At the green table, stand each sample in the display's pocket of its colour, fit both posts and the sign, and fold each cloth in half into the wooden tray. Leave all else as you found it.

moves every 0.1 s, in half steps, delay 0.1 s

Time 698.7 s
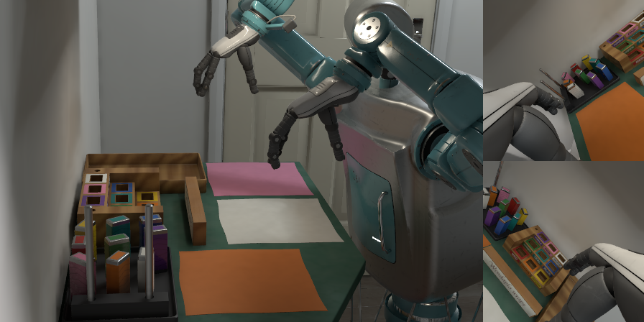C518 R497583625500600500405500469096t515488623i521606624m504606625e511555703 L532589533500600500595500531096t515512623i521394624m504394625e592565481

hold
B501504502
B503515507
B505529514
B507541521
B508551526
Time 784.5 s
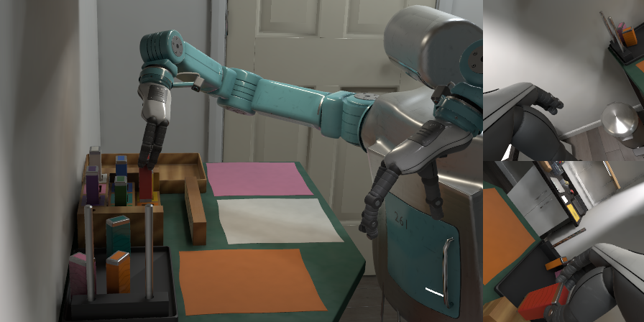C518 R461604569478597489513492401033t515522624i521570626m504571625e505589648 L559589471500600500588500547096t515512623i521394624m504394625e627565431

R497516562501500498500
R498530549
R498546534
R499552517
R500546504
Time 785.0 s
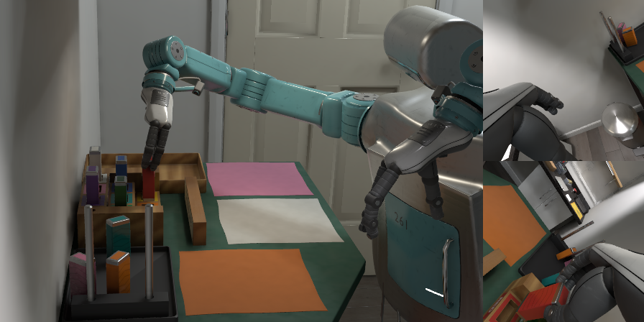C518 R461611583479597489513492401033t515522624i521570626m504570625e512592658 L559589471500600500588500547096t515512623i521394624m504394625e627565431

R500534500
R500522500
R500512500
hold
hold
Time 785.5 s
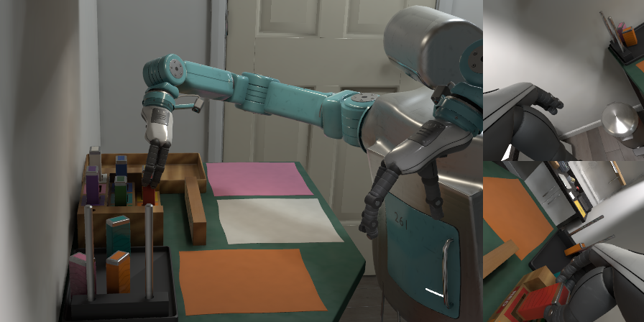C518 R461620584479597490513492401033t515522624i521570626m504570625e514593659 L559589471500600500588500547096t515512623i521394624m504394625e627565431

hold
R500500500
R500502500497498501500
R499506502497498503500
R499508502
R500510500
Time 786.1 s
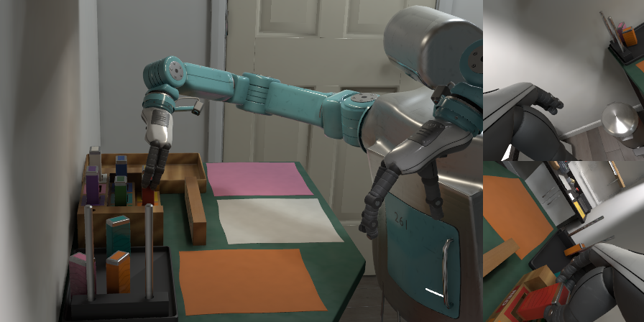C518 R461620584478597488514491401033t515522624i521570626m504570625e514594660 L559589471500600500588500547096t515512623i521394624m504394625e627565431

R501510498
R500510500
R500510500
R500512500
R500512500
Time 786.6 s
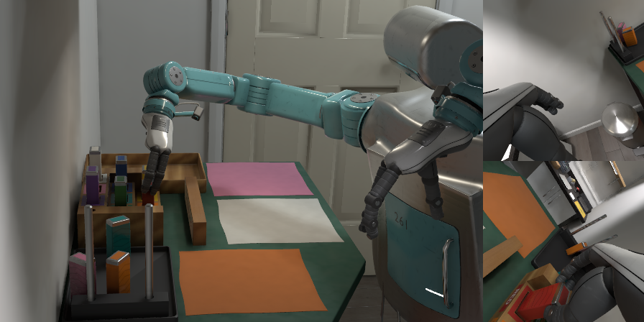C518 R461623583478597488514491401033t515522624i521570626m504571625e515594660 L559589471500600500588500547096t515512623i521394624m504394625e627565431

R500512500
R500512500
R500512500
R500510500
R500508500
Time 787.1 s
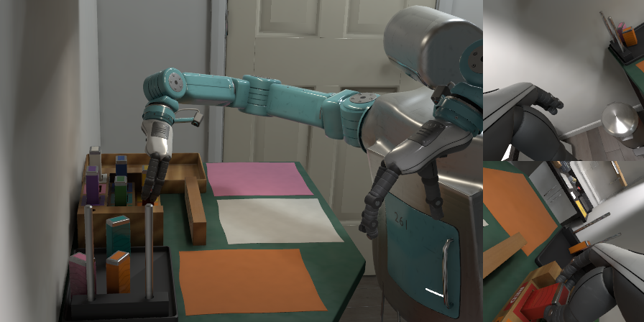C518 R461627583478597488514491401033t515522624i521570626m504570625e515595661 L559589471500600500588500547096t515512623i521394624m504394625e627565431

R500500500
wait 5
Rt502512498i500492498m500496499
Rt501505499i500497499m500498499
Rt500499500i500501500m500501500
Ri500501500
Rt500498500i500502500m500502500
Rt500498500i500502500m500503500
Rt500496500i500504500m500504500
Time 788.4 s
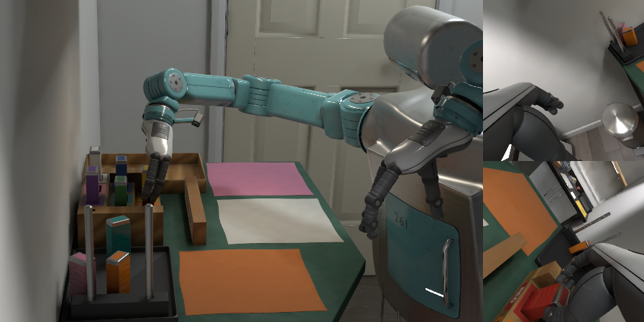C518 R461626583478597488514491401037t515520624i521572626m504572625e515595661 L559589471500600500588500547096t515512623i521394624m504394625e627565431

Rt500497500m500504500
Rt500499500i500503500m500502500
hold
hold
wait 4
R500494500
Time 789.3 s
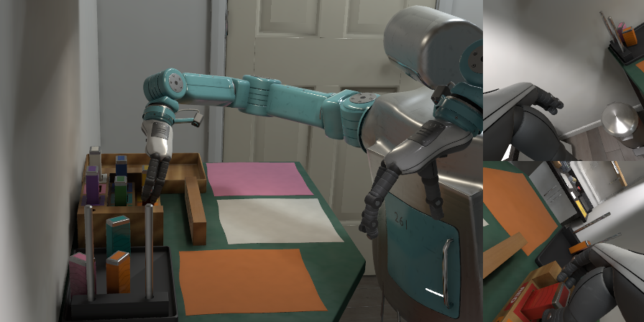C518 R461627583478597488514491401044t515517624i522576626m504576625e515595661 L559589471500600500588500547096t515512623i521394624m504394625e627565431

R500488500
R500478500
R500468500
R500458500
R500454500
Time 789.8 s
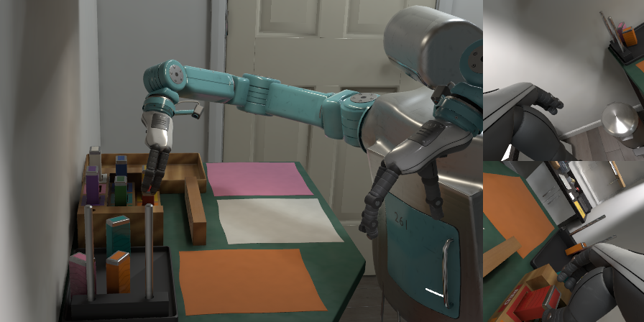C518 R461621584478597488514491401044t515517624i522576626m504576625e514594660 L559589471500600500588500547096t515512623i521394624m504394625e627565431

R500466500
R500486500
hold
R500500500
Rt500502500i500498500m500498500
R499500497498504499500i500499500m500499500
R501498494497508497500t500506499i499496499m500498499
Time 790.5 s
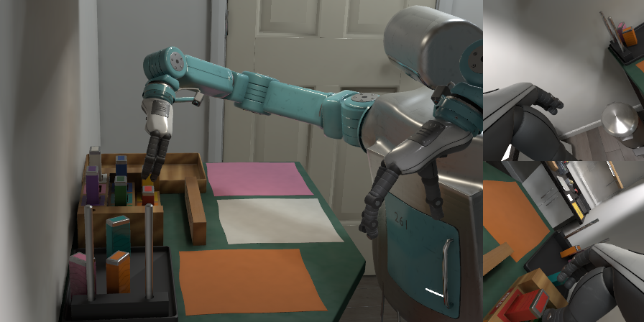C518 R461615584478597488514491401044t515517624i522576626m504576625e513593659 L559589471500600500588500547096t515512623i521394624m504394625e627565431

R501498487497512497500t500504500i500496500m500496500
R501498483497518497500i500497500m500499500
R500498480496522494500t500499500i500500501
R501498478494524493500t500501500i500499500m500499500
R501498478494524493500t500506499i500495499m500497499
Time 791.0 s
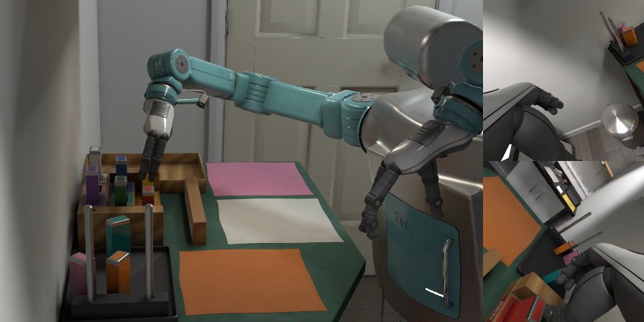C518 R461615580480597488500488401036t515522624i521572626m504573625e513593659 L559589471500600500588500547096t515512623i521394624m504394625e627565431

R501498478496524494500t500499500i500499499m501500500
R501498477496524494500t500499500i500501500m500499500
R501498477493526495500
R501498478493526495500
R501498478496524494500
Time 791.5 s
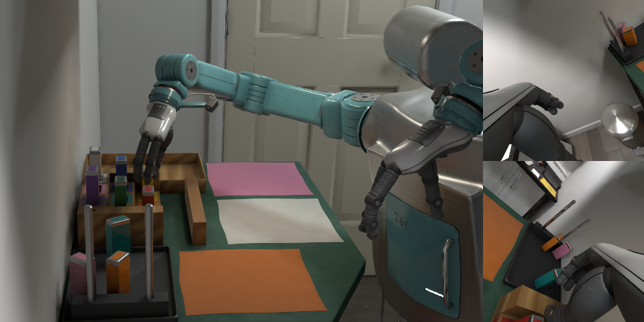C518 R461614574483598488477484404034t515522624i521571625m504572625e512593658 L559589471500600500588500547096t515512623i521394624m504394625e627565431

R501496477496524494500
R501498477494526493500
R501498478494526493500
R501498478496524494500
R501496478496524494500e491490490
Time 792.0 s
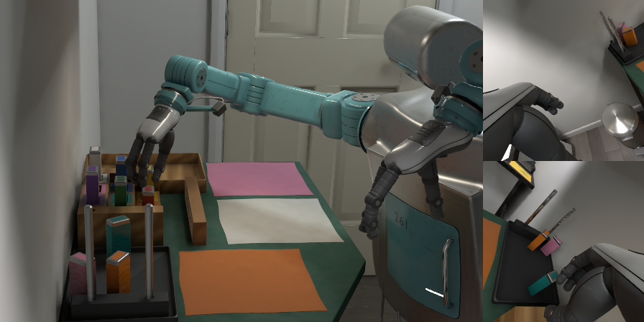C518 R462614568486598487454482413034t515522624i521571625m504571625e510593656 L559589471500600500588500547096t515512623i521394624m504394625e627565431

R501496478494524493500e491492490
R501498477493526495500
R501500477496526494500
R501498478496524494500
R501496478496524494500
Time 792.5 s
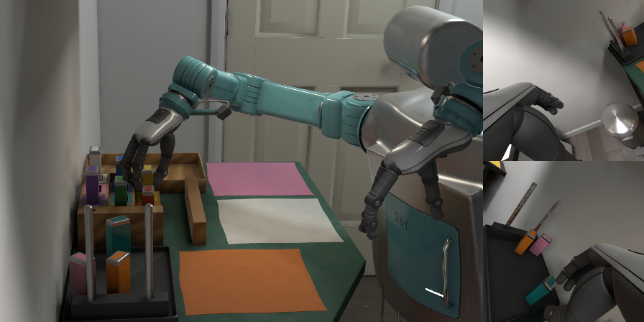C518 R462613562489598486434482427034t515522624i521571625m504571625e507592652 L559589471500600500588500547096t515512623i521394624m504394625e627565431

R501498478496526494500
R501498478494526493500
R503498477493524495500
R503498477495524496500
R501498478496526494500
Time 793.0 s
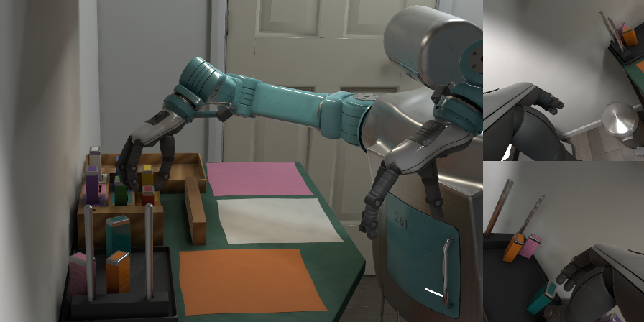C518 R462612556491598484418483445034t515522624i521571625m504571625e503592646 L559589471500600500588500547096t515512623i521394624m504394625e627565431

R499496478496526494500
R501496478496524494500
R502498479494524493500
R501500478494524493500
R501498477496526494500
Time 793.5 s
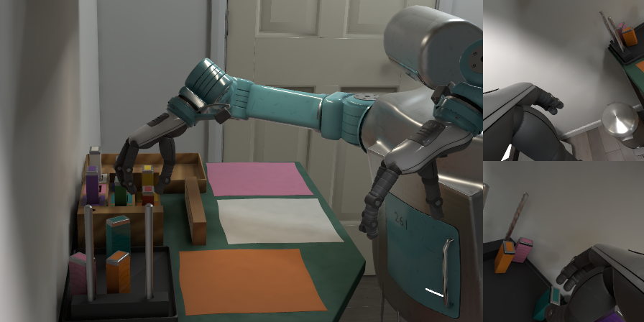C518 R463612550493598481407487466034t515522624i521571625m504571625e499591637 L559589471500600500588500547096t515512623i521394624m504394625e627565431

R501498477496526494500
R500498476496524494500e488490462
R500498476496524494500e489488460
R500498474495526496500
R499500471495526496500
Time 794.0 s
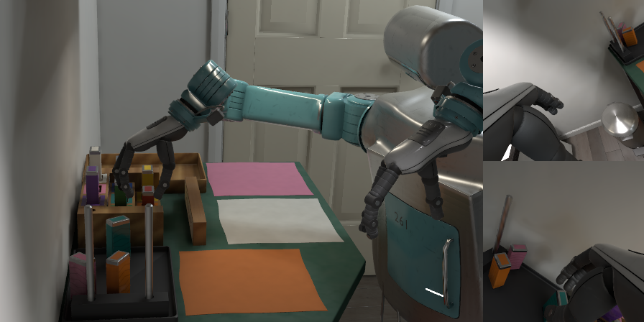C518 R463611544494598479401491489034t515522624i521571625m504571625e495589627 L559589471500600500588500547096t515512623i521394624m504394625e627565431

R497500471494524493500
R498500469494524493500
R497500466495524496500
R496502459495526496500
R492504453494526498500
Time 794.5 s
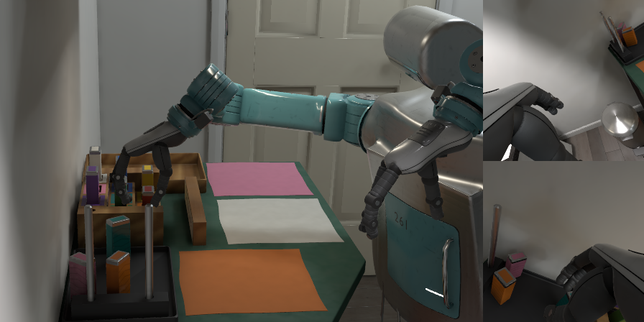C518 R462611536494597475401497512034t515522624i521571625m504571625e493589614 L559589471500600500588500547096t515512623i521394624m504394625e627565431

R489506445494522498500
R484508441494520499500
R481512437496518500500
R481518437497514503500e511496435
R486526451497510503500
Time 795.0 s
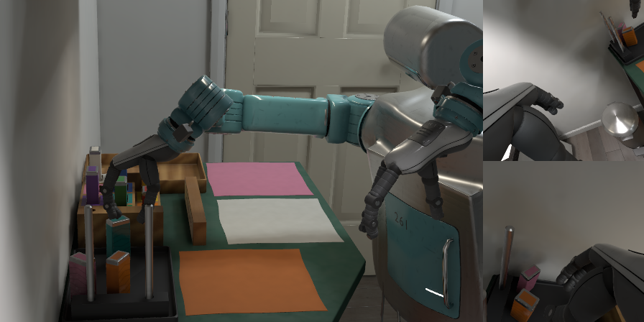C518 R459613521491596473405500533034t515522624i521571625m504571625e494589596 L559589471500600500588500547096t515512623i521394624m504394625e627565431

R490532467497506501500
R496532485497504501500
R498524495
R500514500
hold
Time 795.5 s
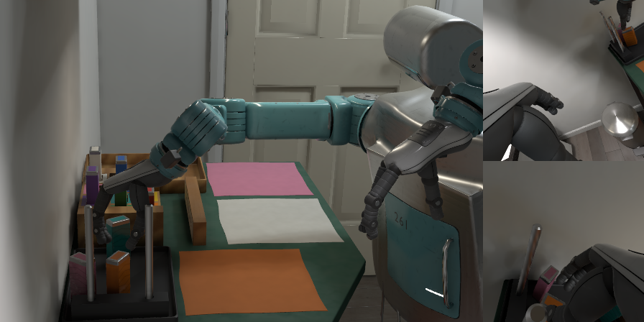C518 R456620513488595471408500538034t515522624i521571625m504571625e495591588 L559589471500600500588500547096t515512623i521394624m504394625e627565431

hold
R500502500i500499500m500499500
R500506500t500502500i500498500
R501510503t500506499i500495499m500498500
R501512503t500501500i500499500m500500501
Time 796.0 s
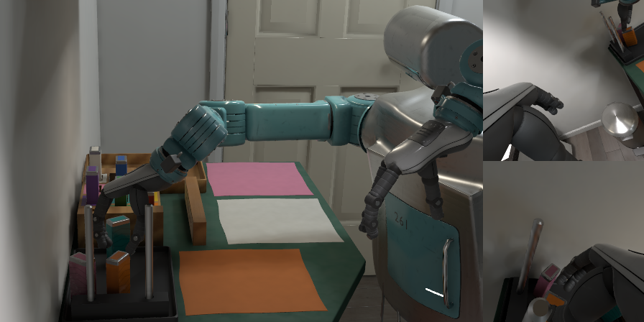C518 R456622513488595471408500538032t515523624i521570625m504570625e495592588 L559589471500600500588500547096t515512623i521394624m504394625e627565431

R502514501i500501500
R502516501m500501500
R500516500
R500516500
R500516500
